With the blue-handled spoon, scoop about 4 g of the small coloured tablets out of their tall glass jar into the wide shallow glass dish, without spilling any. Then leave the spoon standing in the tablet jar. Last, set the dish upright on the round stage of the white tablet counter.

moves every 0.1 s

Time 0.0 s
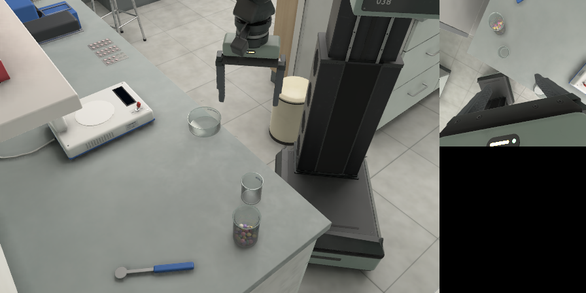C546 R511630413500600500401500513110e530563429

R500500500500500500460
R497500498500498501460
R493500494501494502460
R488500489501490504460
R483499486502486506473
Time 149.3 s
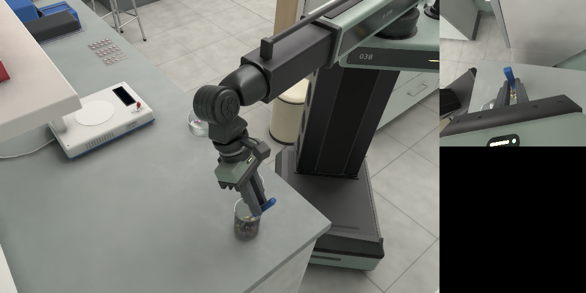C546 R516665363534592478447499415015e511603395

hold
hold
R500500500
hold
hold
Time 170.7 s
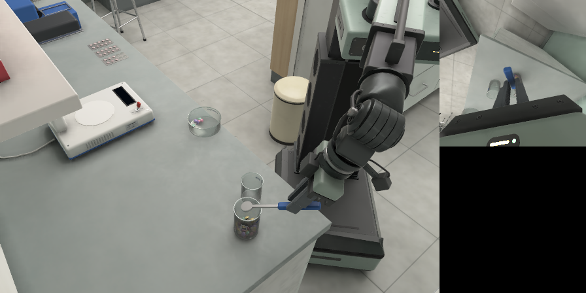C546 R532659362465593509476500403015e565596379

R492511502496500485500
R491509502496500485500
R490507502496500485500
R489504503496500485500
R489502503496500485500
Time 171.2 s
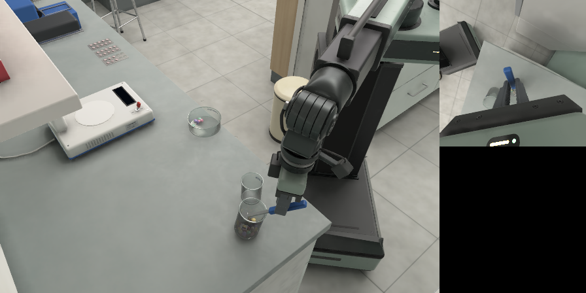C546 R526663363496600501476500403015e544597383

R489500503496500485500
R488498503496500485500
R488496503496500485500
R489495503497500487500
R491494503497500489500
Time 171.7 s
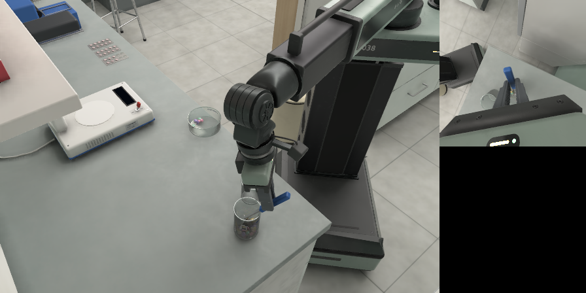C546 R520662365523597494476500403015e523596388

R493495502498500491500
R494495502498500493500
R496497501499500496500
R499498501500500498500
R500499500
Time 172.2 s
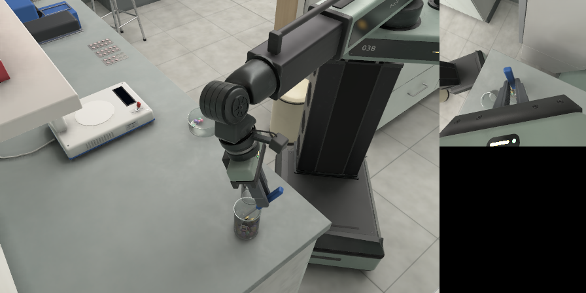C546 R518660365532594492476500403015e514597389

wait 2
R500500500
R500501500
R500502500
R500502500
R500503500
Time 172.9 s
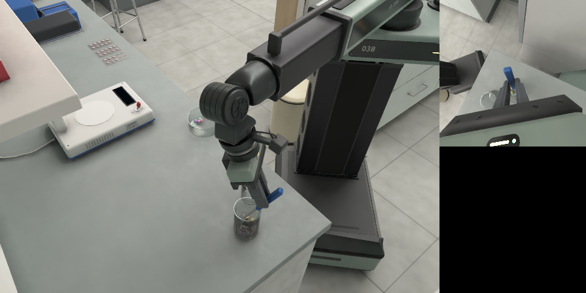C546 R518661365532595492476500403015e514597389

R500504500
R500505500
R500504500
R500504500
R500504500
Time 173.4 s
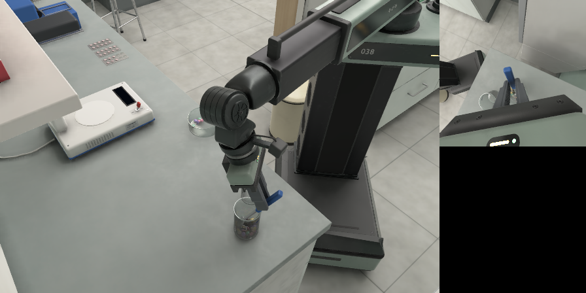C546 R518663365532595492476500403015e514600389

R500504500
R500503500
R500502500
hold
hold
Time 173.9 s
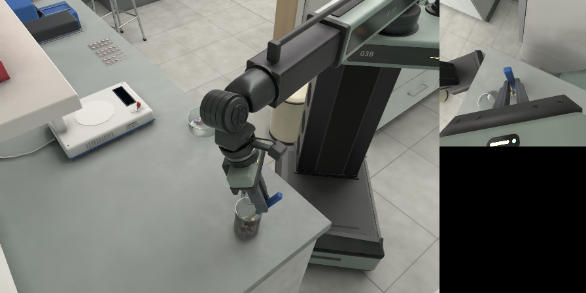C546 R518664365532594492476500403015e514601389

hold
hold
hold
hold
hold
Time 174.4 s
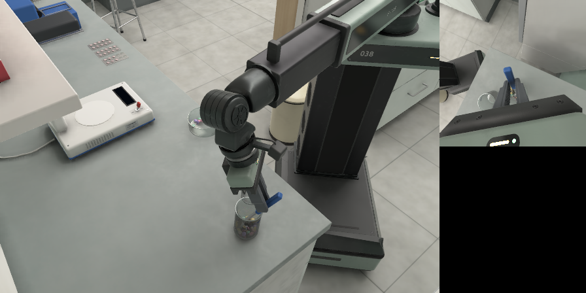C546 R518664365532594492476500403015e514601389

R500500500500500500525
hold
hold
hold
hold
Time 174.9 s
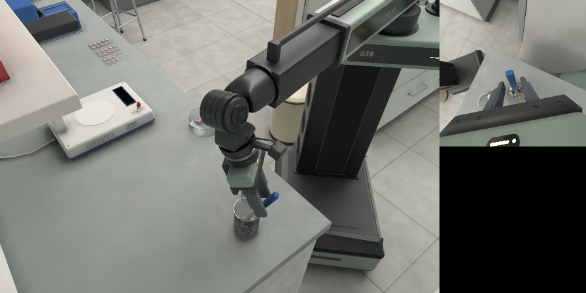C546 R518664365532594492476500403040e514601389

hold
hold
R501503500501500504500
R501506500502500508500
R503507499504499512500
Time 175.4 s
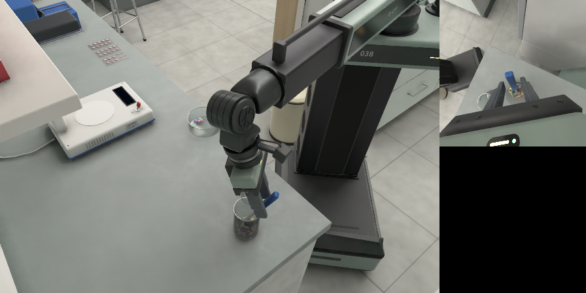C546 R518666365526596493475500403040e517601389

R503508499504499516500
R503506499504500518500
R503502500505500518500
R503499499505500519500
R503496499504500519500
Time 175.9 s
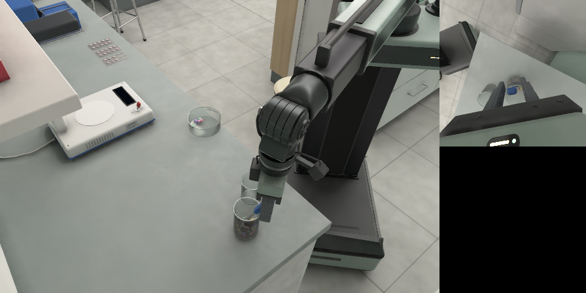C546 R520668365494600502476500403040e538601384

R503494499504500518500
R503491499505500518500
R503488499505500518500
R503484500505500518500
R502481500504500518500
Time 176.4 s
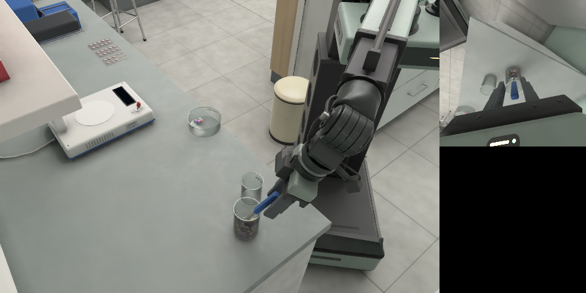C546 R522662364460591510476500403040e559601380

R502479499504500518500
R500476502505501518500
R494475507505502517500
R482482519503504511500
R470490531502506505500
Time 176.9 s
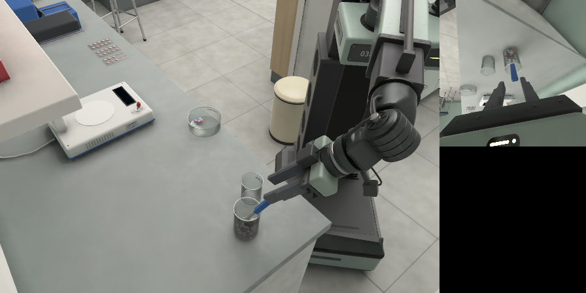C546 R519651368436574518473500404040e570601380

R465496538501507502500
R465498540500507501500
R466500541500507501500
R467500542501507500500
R469500544501507500500
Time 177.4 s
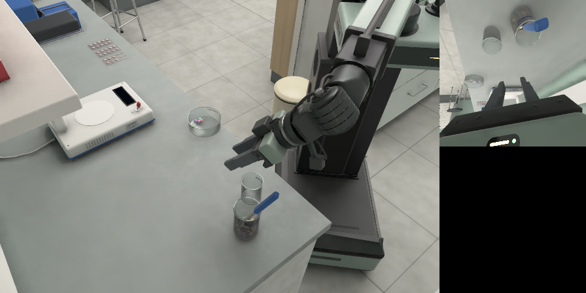C546 R499650390437573527461500408040e554601394

R471499545500508500500
R473499546500508500500
R474499547500508500500
R476499548500508500500
R478498549501507500500
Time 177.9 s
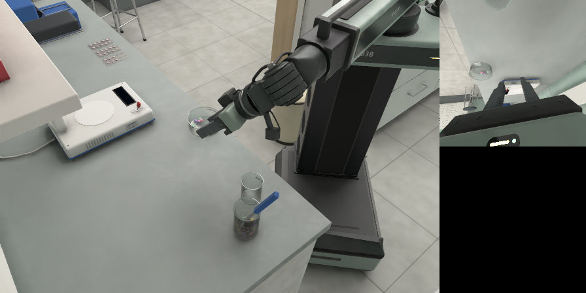C546 R484651415442574535448500415040e539601411

R480498549501507500500
R481499550500508500500
R483499552500508500500
R486498550500508500500
R490498540500506500500
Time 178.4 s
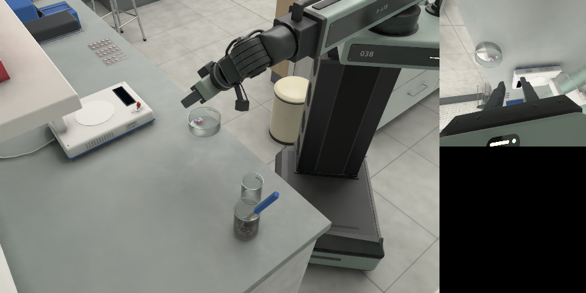C546 R474650443448574543436500423040e528601430

R494499529501504500500
R497500515
R499499504501501501500
hold
hold
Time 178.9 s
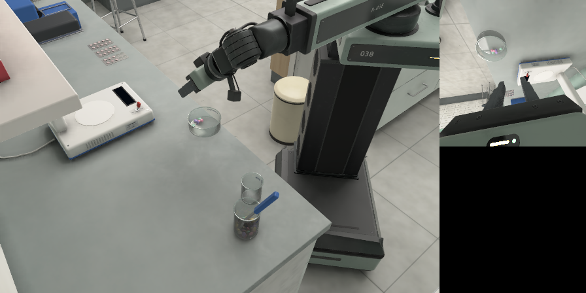C546 R472650451449573546433500426040e526601435

R500500500
R500504500e500504500
R500512500e500511500
R500519500e500519500
R500525500e498521501
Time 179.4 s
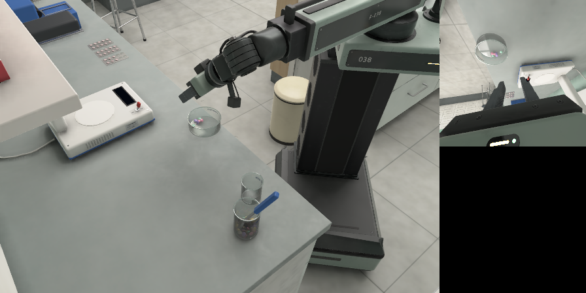C546 R472655451449573546433500426040e526606435

R500529500e497522502
R500527500e498522502
R500526499e499522501
R500525499e499521500
R500525500e500521501
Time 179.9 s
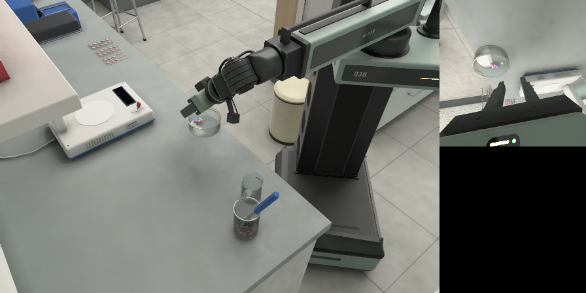C546 R472668451450574545433500426040e526618435

R500522500e501522500
R500515500e502519498
hold
R500501500
hold
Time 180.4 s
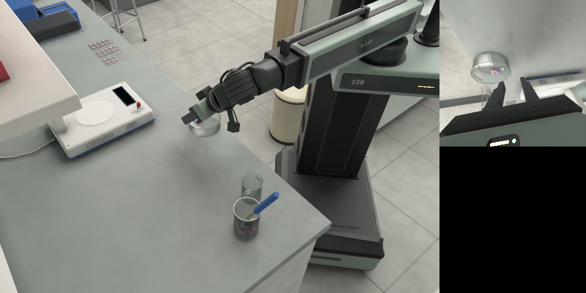C546 R472675451449573546433500426040e526626435

hold
hold
R500503500e500503500
R500510500e500510500
R500518500e500518501
R500522500e500521501
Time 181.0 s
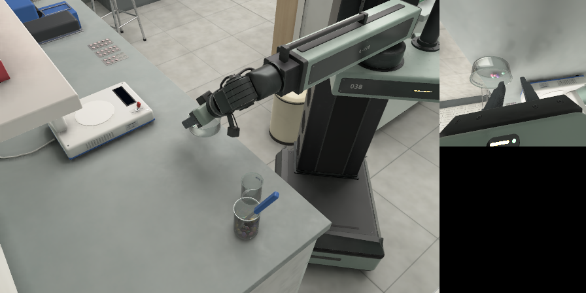C546 R472680451449573546433500426040e526630435

R500522500e500522501
R500518500e500517500
R500509500
hold
hold
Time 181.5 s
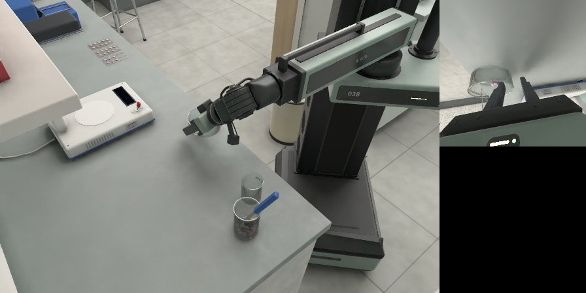C546 R472686451449573546433500426040e526637435

hold
hold
R500501500500500500460
hold
hold
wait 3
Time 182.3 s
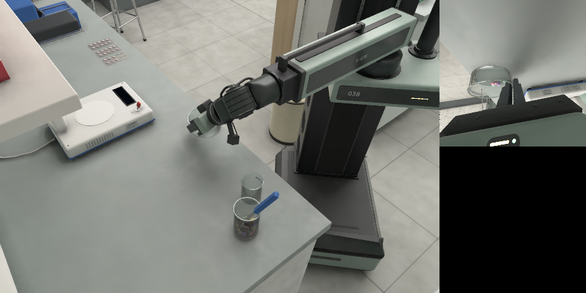C546 R472686451449573545433500426006e526637435

hold
hold
hold
hold
R500500500
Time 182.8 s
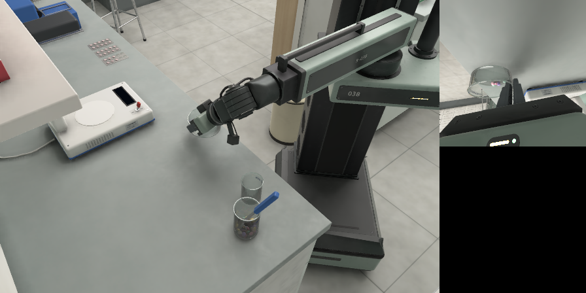C546 R472686451449573545433500426006e526637435

R500496500e501496500
R500488500e501489500
R500480500e501482500
R501474500e502478499
R500472500e503478498
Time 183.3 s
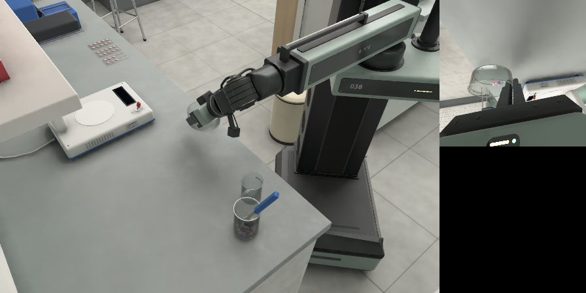C546 R472677451449572546433500425006e527630435

R500473500e502478499
R500476500e500478500
R500481500e498479502
R500489501e498487502
hold
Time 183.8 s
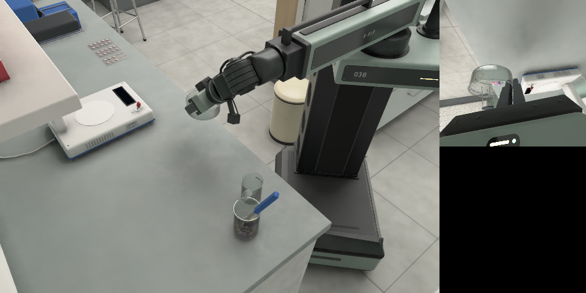C546 R472668451449573545433500426006e526619435

R500501500
hold
hold
R495500494500499500500
R488500488500497500500
R481500483500495500500
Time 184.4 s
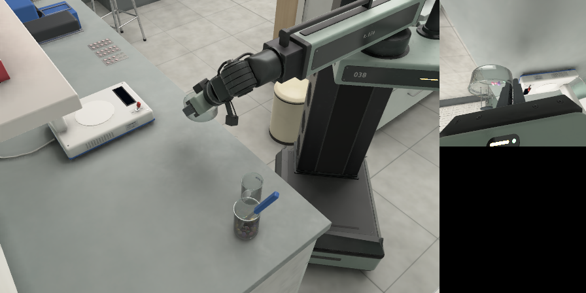C546 R470668448448573544435500424006e524619433

R475499479500494500500
R469499476500492500500
R465500474500491500500
R463500477500490500500
R461499480499489501500
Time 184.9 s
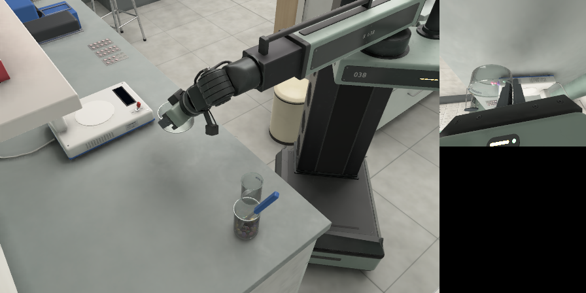C546 R452668435443573537447501415006e511619425

R459499484499489501500
R458499489500489500500
R457500495500488500500
R457499500500488501500
R457499506499488501500
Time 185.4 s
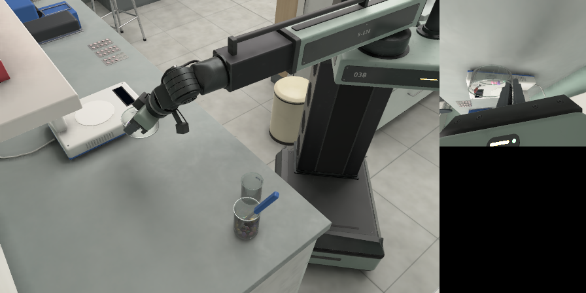C546 R432668430437573525464501407006e493619427

R458499512500488501500
R461499517500489500500
R463499521500490500500
R466499524500490501500
R469499526500490501500
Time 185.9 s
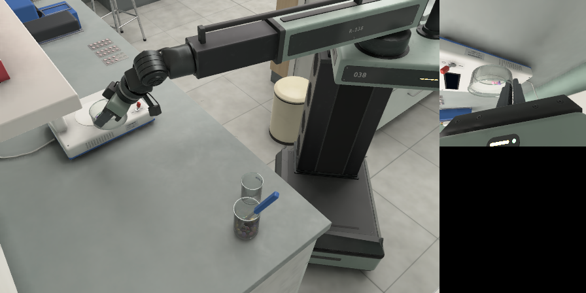C546 R408668439433573510485500401006e476619442

R473499525500492500500
R479500521500494500500
R485499517500496500500
R490499512500497501500
R495499506
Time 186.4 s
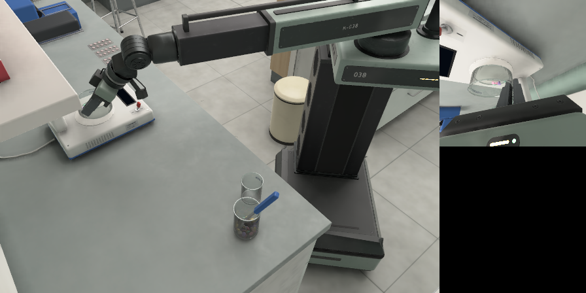C546 R397668450432573502497500400006e466619456

R499500502500500500500
hold
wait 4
R500501500
R500503500
R500503500
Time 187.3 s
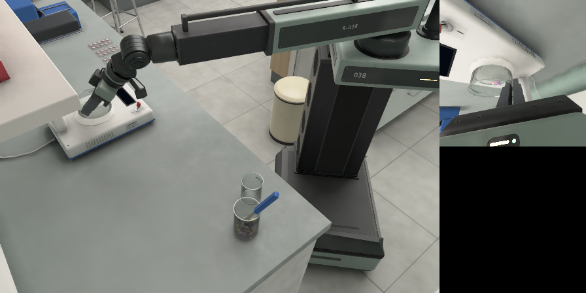C546 R396669450432573502497500400006e466620456

R500503500e500504500
R500504501e501505500
R500505500e501505500
R500504500e500505500
R500504500e500505500
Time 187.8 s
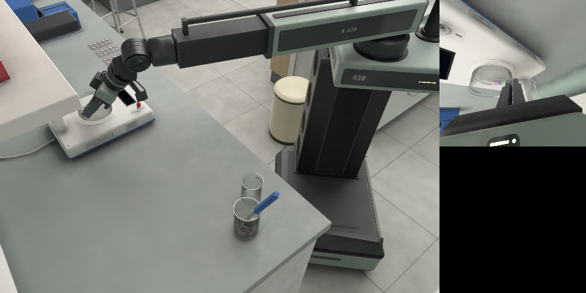C546 R396671450432573502497500400006e466622456

R500505500e500505500
R500505500e500505500
R500499500
hold
hold
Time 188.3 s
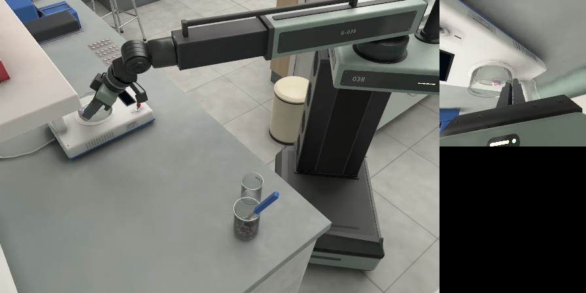C546 R396672450432573502497500400006e466623456

hold
hold
R500500500500500500534
hold
hold
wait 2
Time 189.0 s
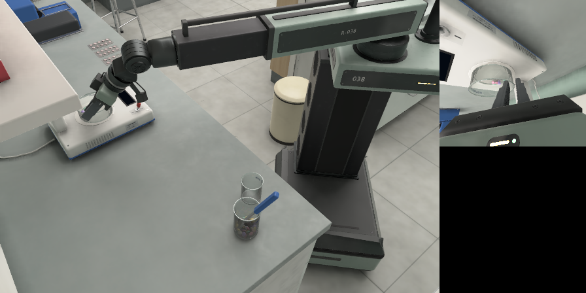C546 R396672450432573502497500400032e466623456

hold
hold
R500497500500500502500
R501493500500500504500
R501488500501500507500
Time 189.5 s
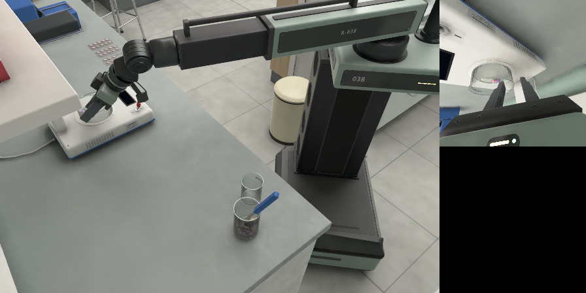C546 R396671450430571502496500400040e467623456

R501483500501499510500
R507481499500499511500
R515481499500500511500
R523484499501501509500
R529488498501500506500
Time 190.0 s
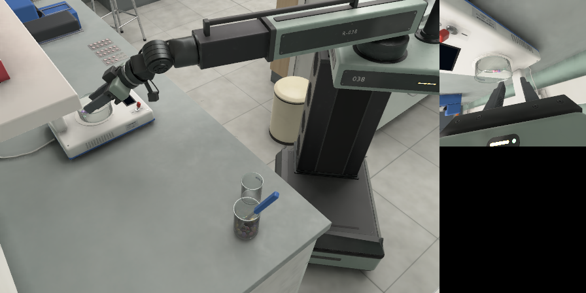C546 R403662450418558503497500400040e481623456

R526492499500500504500
R520495500500500503500
R511498499
R504499499
hold
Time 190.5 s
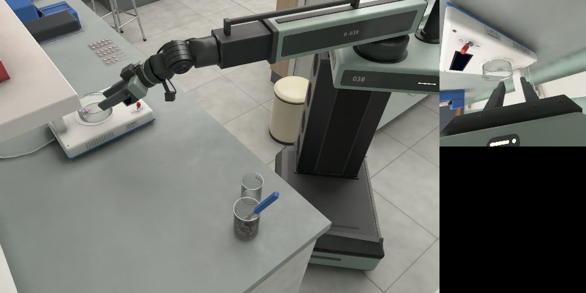C546 R412659450416554503497500400040e492623456

hold
R500499500
R500494500e500494500
R500486500e500486500
R500478500e501480500
R500473500e502478500
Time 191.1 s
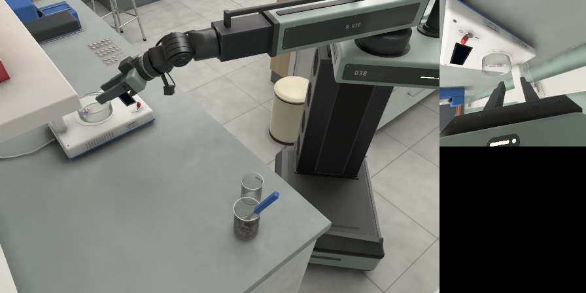C546 R412652450415553503497500400040e492618456

R500471500e503478500
R500474500e501478500
R500479500e499479500
R500486500e498482500
hold
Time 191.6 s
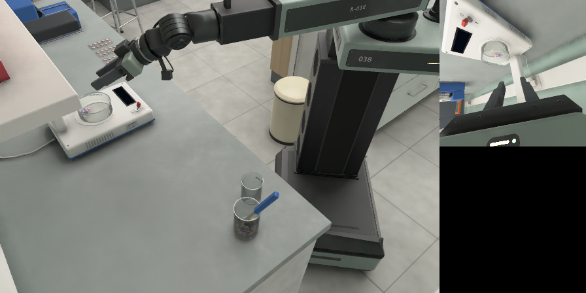C546 R412641450416554503497500400040e492606456

hold
hold
hold
hold
hold
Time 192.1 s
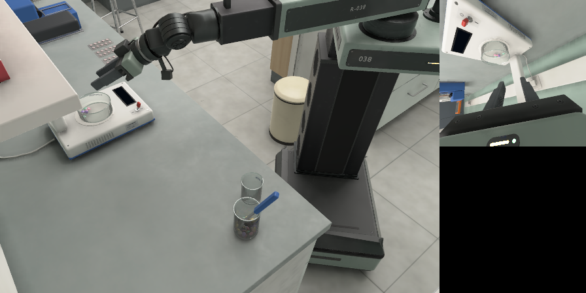C546 R412642450416554503497500400040e492605456

hold
hold
hold
hold
hold
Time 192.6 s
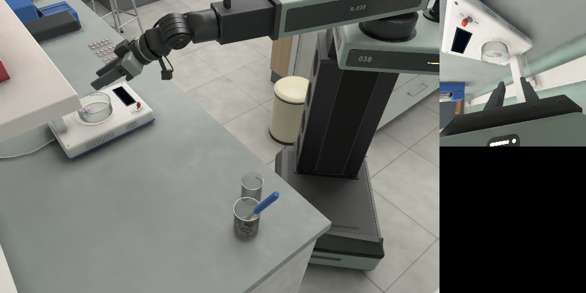C546 R412642450416554503497500400040e492605456

done
